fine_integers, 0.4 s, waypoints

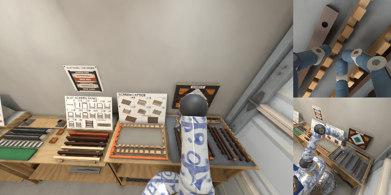R 520 -121 55, 0 0 -100, 1 -100 0, 13, tips 0 -26 147, 8 4 147, -7 4 147. Base. Camera 28 154 748, 80 3 -60, 4 -100 0
52020,-12115,5506,-31374,-85,36,1272,0,-2611,14656,757,410,14669,-731,404,14656,0,0,0

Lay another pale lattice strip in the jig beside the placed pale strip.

52175,-12144,3138,-31407,-10,-41,1209,0,-2578,14575,726,452,14723,-716,451,14719,0,1,0
